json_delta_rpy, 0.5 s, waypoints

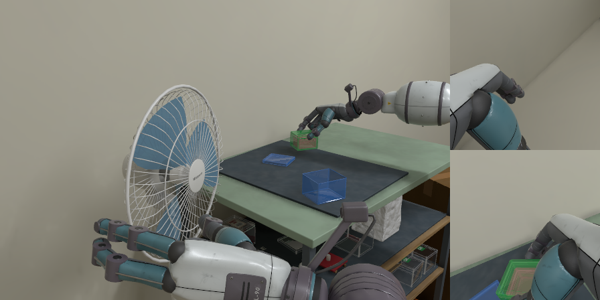R 871 -697 101, 57 53 -63, 68 -73 1, 42, tips 21 15 153, 21 100 155, 9 54 82. L 713 366 283, 92 -40 -2, -39 -89 -24, 119, tips 21 14 152, 30 -130 154, 6 -130 154. Base. Camera 420 722 537, 46 -83 -32, -88 -48 -3

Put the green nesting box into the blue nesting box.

{"right": {"position": {"x": -85.1, "y": 82.6, "z": 28.9}, "rotation": {"roll": 0.3, "pitch": -0.3, "yaw": 3.8}, "grip": 0.23, "thumb": {"thumb_x": 0.5, "thumb_y": 11.4, "thumb_z": -0.9}, "index": {"index_x": 1.2, "index_y": -10.5, "index_z": -1.0}, "middle": {"middle_x": 0.0, "middle_y": 0.1, "middle_z": -2.5}}, "left": {"position": {"x": -0.2, "y": 0.0, "z": 0.0}, "index": {"index_x": 0.0, "index_y": 0.1, "index_z": 0.0}, "middle": {"middle_x": 0.0, "middle_y": 0.1, "middle_z": 0.0}}, "base": {"forward": 0.1, "left": -0.1, "turn_left": 0.0}}
